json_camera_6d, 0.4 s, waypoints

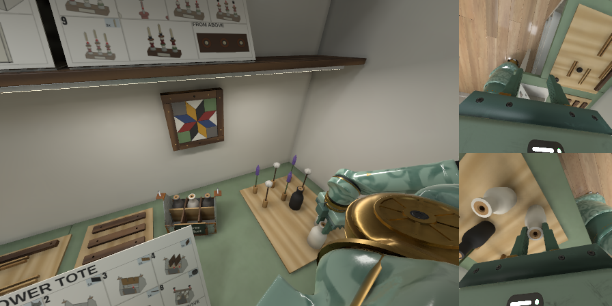R 334 262 578, 1 82 57, 4 57 -82, 28. L -627 393 139, 0 83 56, -42 -51 75, 50. Base. Head -42 34. Camera 1463, 0 -83 -56
{"right": {"position": [0.334, 0.262, 0.578], "rotation": [0.999, -0.028, 0.030, 0.041, 0.566, -0.824], "gripper": 0.028}, "left": {"position": [-0.627, 0.393, 0.139], "rotation": [-0.906, 0.239, -0.350, -0.424, -0.507, 0.750], "gripper": 0.050}, "base": [0.000, 0.000, 0.000], "head": [-0.732, 0.594]}

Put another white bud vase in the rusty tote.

{"right": {"position": [0.333, 0.250, 0.571], "rotation": [0.999, -0.024, 0.025, 0.034, 0.566, -0.824], "gripper": 0.021}, "left": {"position": [-0.627, 0.393, 0.139], "rotation": [-0.906, 0.240, -0.350, -0.424, -0.507, 0.751], "gripper": 0.050}, "base": [0.000, 0.000, 0.000], "head": [-0.729, 0.594]}
